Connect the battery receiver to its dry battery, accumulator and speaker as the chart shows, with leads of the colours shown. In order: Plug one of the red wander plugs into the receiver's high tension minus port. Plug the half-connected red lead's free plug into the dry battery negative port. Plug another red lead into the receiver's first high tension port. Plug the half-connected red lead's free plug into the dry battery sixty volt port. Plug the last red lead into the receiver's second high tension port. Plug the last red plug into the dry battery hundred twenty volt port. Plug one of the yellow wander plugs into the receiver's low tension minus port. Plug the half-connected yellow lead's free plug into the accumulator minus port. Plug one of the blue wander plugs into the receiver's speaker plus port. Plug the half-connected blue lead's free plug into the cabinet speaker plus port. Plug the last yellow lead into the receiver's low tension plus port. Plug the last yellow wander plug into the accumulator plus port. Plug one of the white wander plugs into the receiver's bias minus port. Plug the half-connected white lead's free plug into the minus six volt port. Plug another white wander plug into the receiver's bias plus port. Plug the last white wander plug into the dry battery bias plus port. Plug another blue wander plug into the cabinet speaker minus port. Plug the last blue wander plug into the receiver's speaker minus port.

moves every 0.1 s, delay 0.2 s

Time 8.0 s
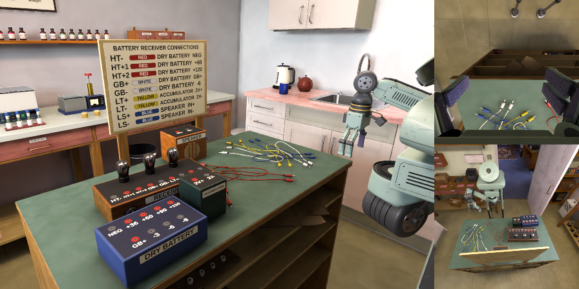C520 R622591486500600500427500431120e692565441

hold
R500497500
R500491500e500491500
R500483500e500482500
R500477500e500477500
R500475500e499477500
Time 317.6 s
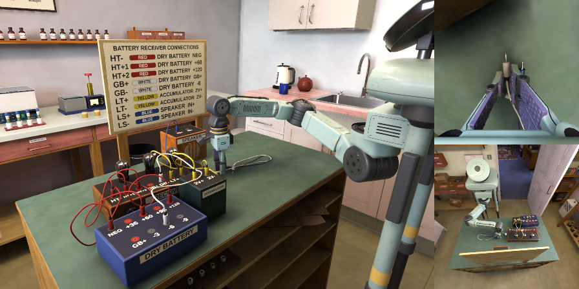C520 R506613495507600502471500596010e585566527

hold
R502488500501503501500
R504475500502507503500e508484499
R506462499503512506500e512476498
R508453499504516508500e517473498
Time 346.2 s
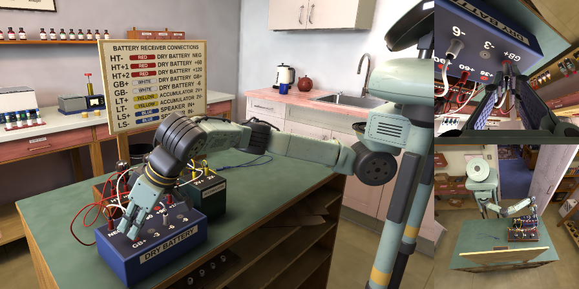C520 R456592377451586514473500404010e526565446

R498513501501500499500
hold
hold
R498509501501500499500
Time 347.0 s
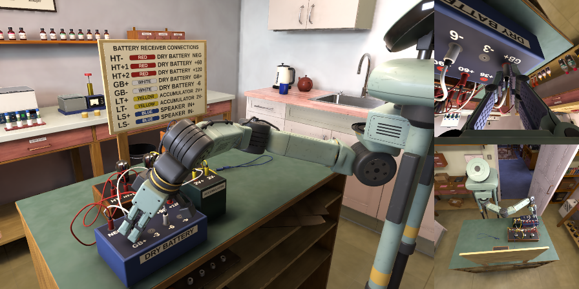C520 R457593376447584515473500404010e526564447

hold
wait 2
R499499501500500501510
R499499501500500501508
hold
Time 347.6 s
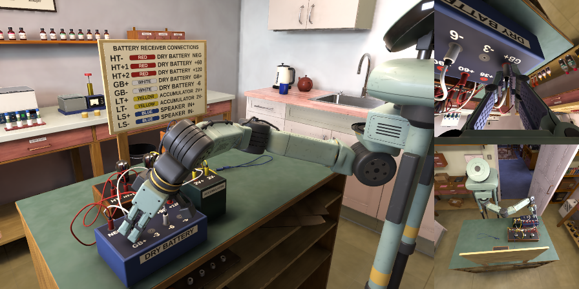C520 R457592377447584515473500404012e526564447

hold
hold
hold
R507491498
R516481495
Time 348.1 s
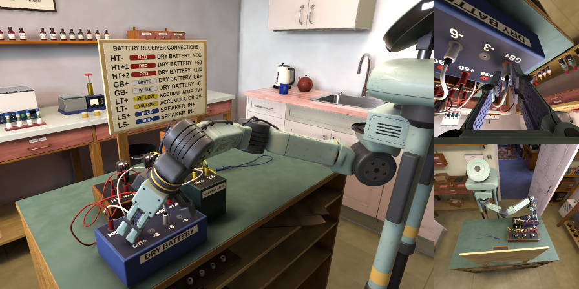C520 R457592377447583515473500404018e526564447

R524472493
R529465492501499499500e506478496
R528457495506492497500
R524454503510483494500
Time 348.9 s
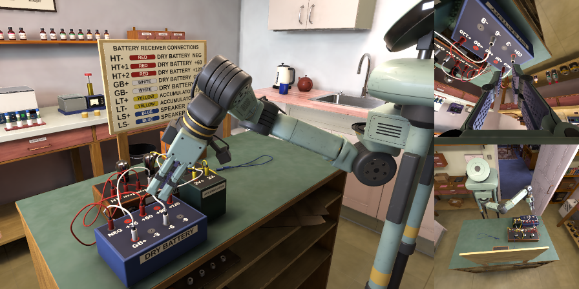C520 R475564382451586513508520402019e532548452

R513486553514468490500
R513491553514468490500e517494544
R512496554513468490500e522492546
R513498554512468490500e520499543
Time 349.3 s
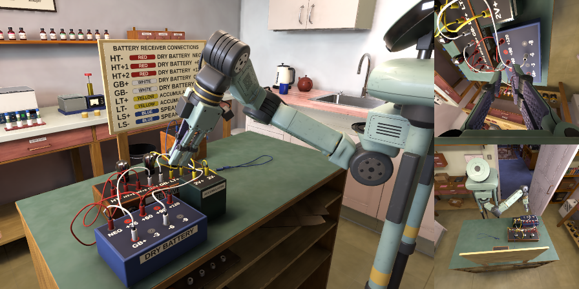C520 R481558408460591511561535429018e538545472

R513500555512467490500e523500542
R513502554511467491500e526499540
R513502555511466491500e530497539
R514502555510466491500e529499535
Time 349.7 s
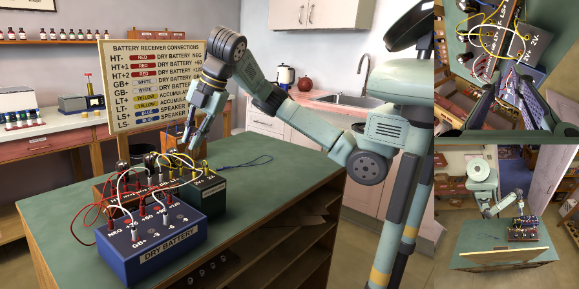C520 R486558428467594508588534467018e548544491

R513502553509467491500e530500531
R513503554508466491500e530502529
R513505553507465492500e531502527
R513507553507464492500e529504525
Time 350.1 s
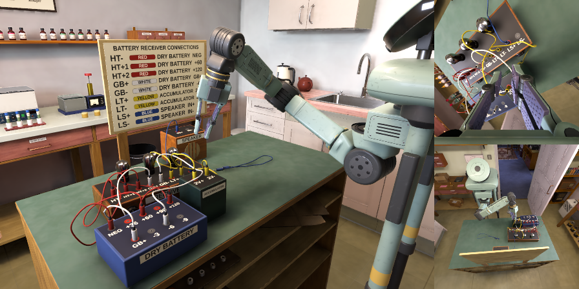C520 R493559455476597506594521526018e562544505

R514509553506464492500e529504522
R514509553505465492500e529503519
R513509553504465493500e529500516
R513509553504464493500e525503514
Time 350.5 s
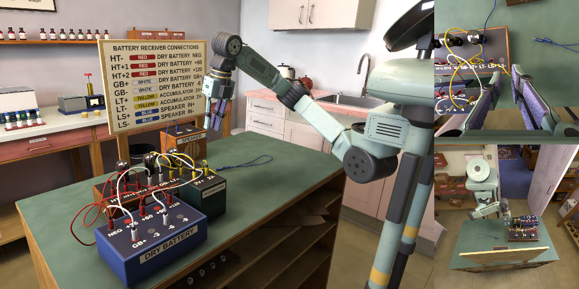C520 R498562475484599503573510568018e575546516

R513511550503464494500e522503511
R511517546503464494500e517508511
R507528529502465494500e510511509
R503543515501464494500e507516509
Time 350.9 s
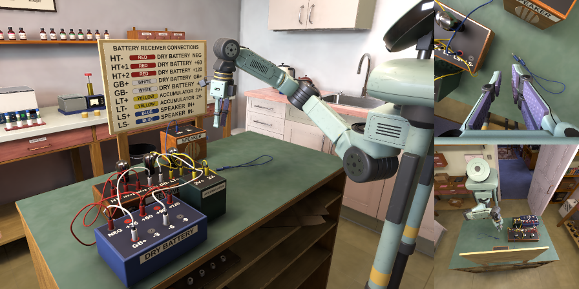C520 R504569499493600501522501598019e585548521

R500554505500471495500e503525510
R499558502500479497500e502528510
R500554500500488498500e507515507
R500545499e508509505
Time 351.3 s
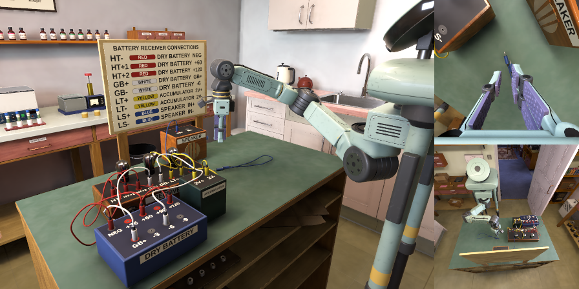C520 R504590502500600500485500599019e586558525

R500534499e506511505
R500525500e503511504
R500513500
hold
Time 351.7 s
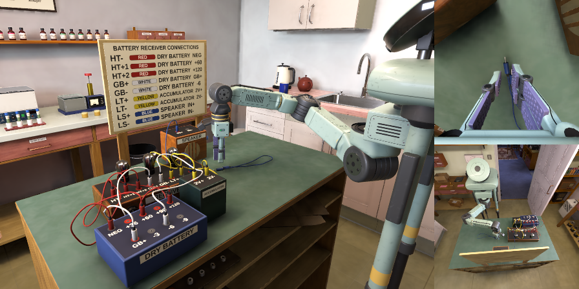C520 R504607501501600499482501598018e589562527

hold
hold
hold
R493505498500498501500
R486511496501497501500
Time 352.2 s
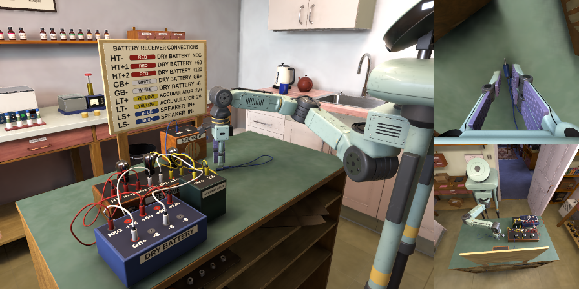C520 R504607501500600500482501598018e589563528

R486514496
R491513497500499500500
R497510499
R500505500
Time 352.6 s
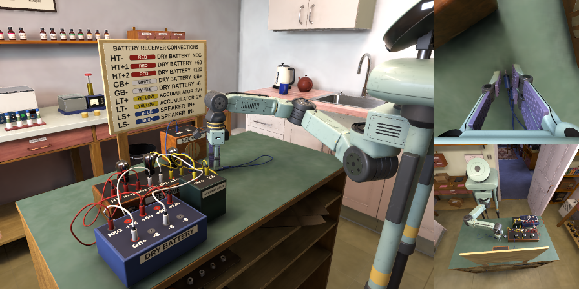C520 R499613500500600500479500598019e584566527

R505501501
R510500503
R513500504e514498504
R513500505
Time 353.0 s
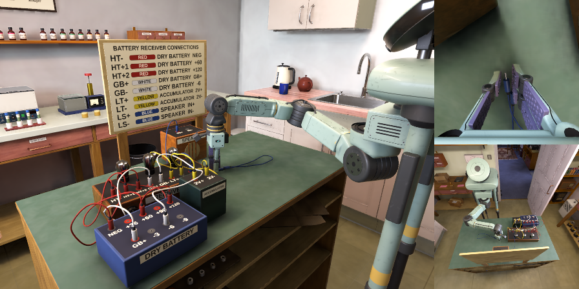C520 R501613500500600500479500598018e586567528

R513500504
R511500504
R507501503
R502500501
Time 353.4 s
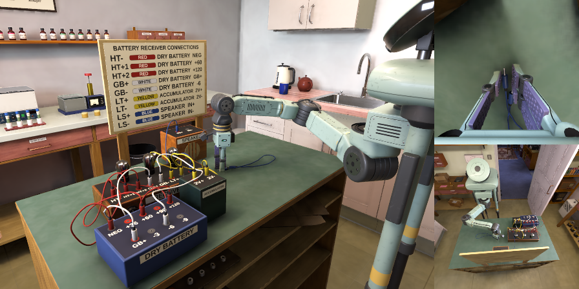C520 R507613502499600500479500598018e592567529

hold
hold
R498500498
R497500496
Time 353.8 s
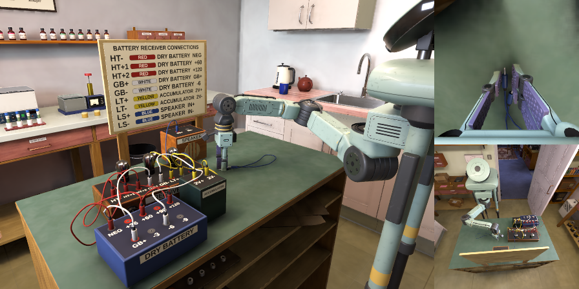C520 R507613502500600500479500598018e592567529

R499500491
R501500486
R502500485
R503500487e499496499
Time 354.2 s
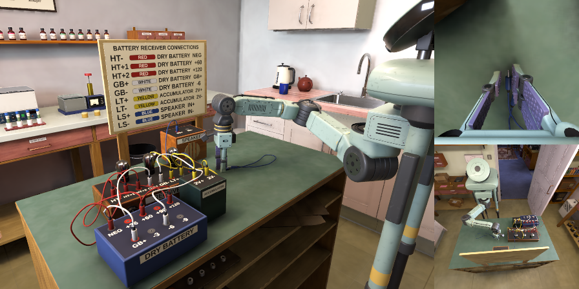C520 R507613499500600500479500598019e591567529

R503496494
R503491501
R507490505
R512491505
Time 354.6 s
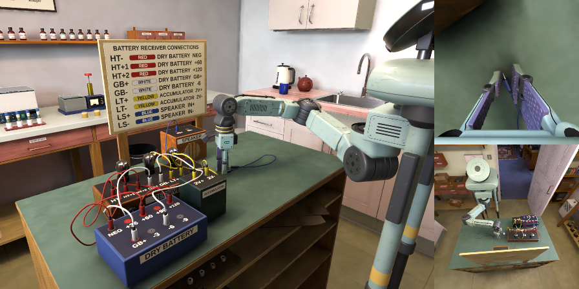C520 R508612496500600500479500598019e591565529

R510495503
hold
hold
hold
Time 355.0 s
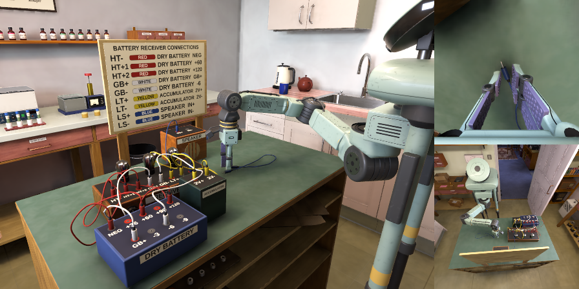C520 R512609497500600500479500598019e595565529

R506502502500495500500
R511505504500491500500
R509508504500493500500
R503510502e504502501
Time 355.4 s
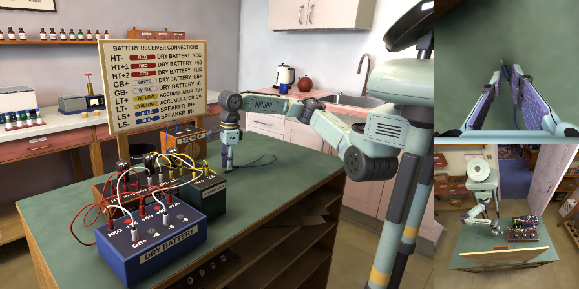C520 R514610498500600500471500596019e597566530

R500508500
R500505500
hold
hold
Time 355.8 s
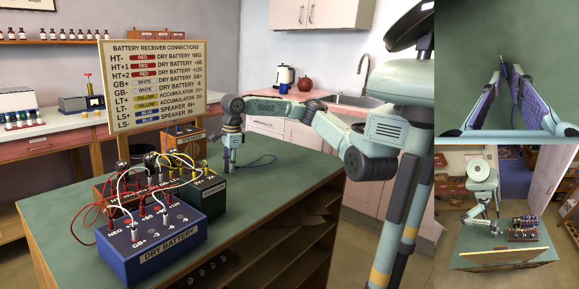C520 R515613498500600500470500595018e598567531

R500500500500500500491
R500500500500500500481
hold
hold
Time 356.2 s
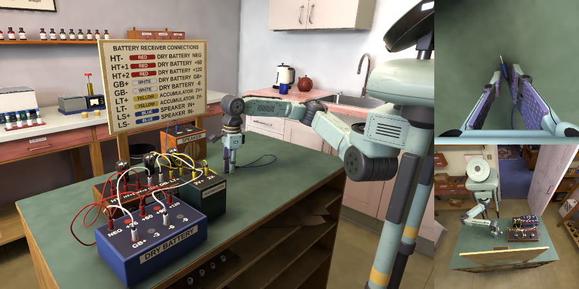C520 R515614499500600500470500595012e598567531

hold
hold
hold
hold
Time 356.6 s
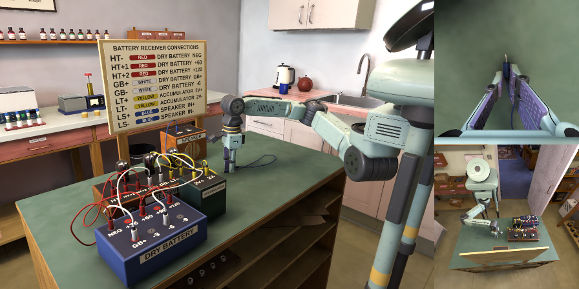C520 R515614499500600500470500595010e598567531

R501488501501504500500
R501474503501509501500
R502461505502513502500e505477496
R502453507502517503500e506471494
R503446508503523504500e508466491
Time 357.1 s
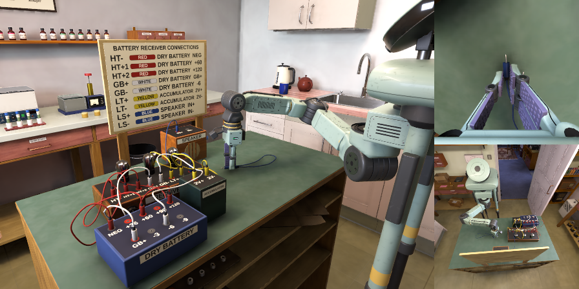C520 R515603500498600502482498598010e599561530

R503444509503528505500e509465489
R504448510502531506500e511466488
R504456511500533506500e512470489
R504461511499535507500e512474489
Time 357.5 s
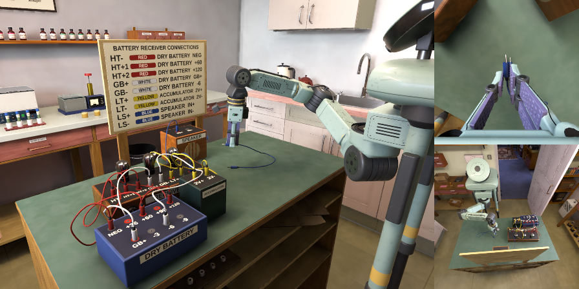C520 R517580504492599508523494597010e603546525

R504464511499536507500e513476488
R504468511498537508500e509485492
R503472510498535508500e505494497
R503474511497535508500e507492496
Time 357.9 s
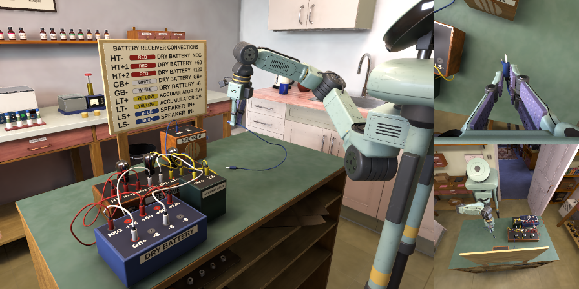C520 R518564508487598511570502571010e608537521

R503476510496536509500e505493496
R501478509496536509500e503497498
R500481509496535509500e505493496
R499482508495534510500e504495497
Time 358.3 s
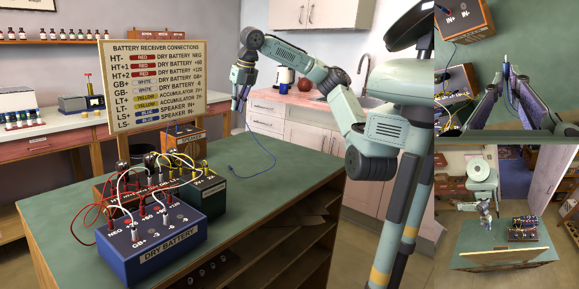C520 R519554512481597514594514530010e610535520

R498483508495533511500e501500500
R497485508495534512500e502499499
R496486508496533512500e500501501
R495485507495533514500e501500500
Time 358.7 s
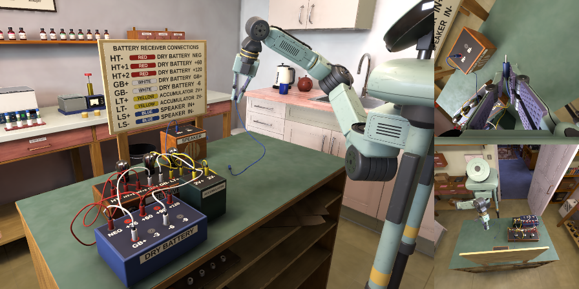C520 R519545517474594519591531472010e612533519

R494487508495533515500e503498499
R494488509495533516500e500503502
R493488509494532517500e500504503
R491490511493531517500e502502501
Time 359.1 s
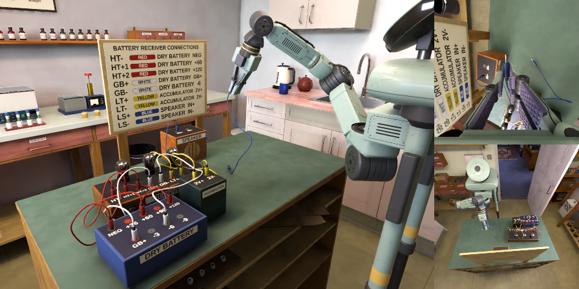C520 R517540520466590527563543435010e612534519

R490491512492530518500e497508505
R488494513492529519500e497511507
R484498516491529520500e498507504
R474504518490528520500e488513506
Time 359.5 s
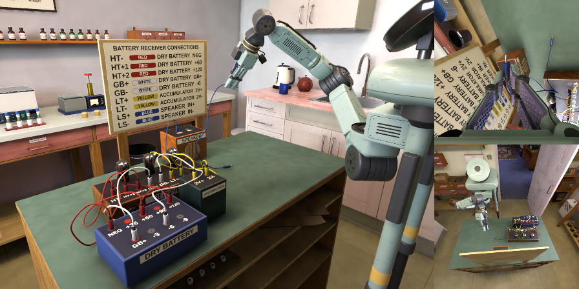C520 R512535525456582536507543410010e611536521

R461510520489527521500e474521509
R450519519489524519500
R448524516491519516500
R447527513493516515500
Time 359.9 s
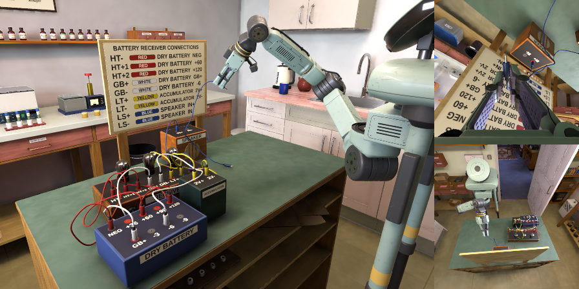C520 R499538533450575542464526410010e601543523

R447532512493515514500
R451539509494511511500e471520500
R460543505496507508505e478521501
R475544502498504505500e488523504
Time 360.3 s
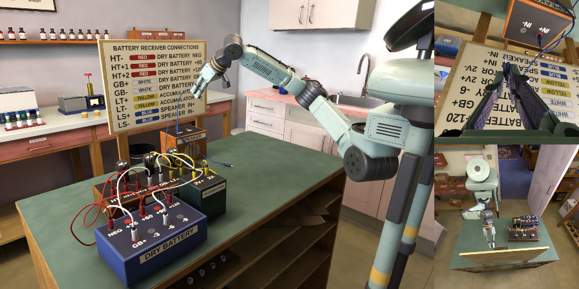C520 R476551538445570546440506420010e587551523

R487543499e497523506
R495535499e500516505
R498527499
R500515499
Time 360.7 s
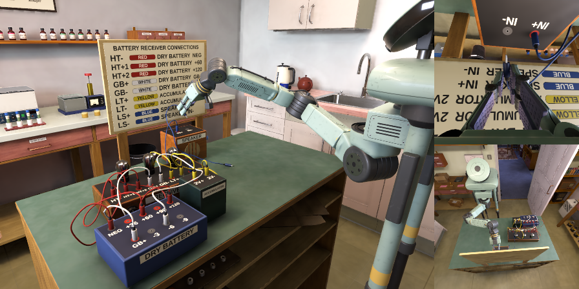C520 R466571539444568547436500423010e584560525

hold
hold
hold
hold
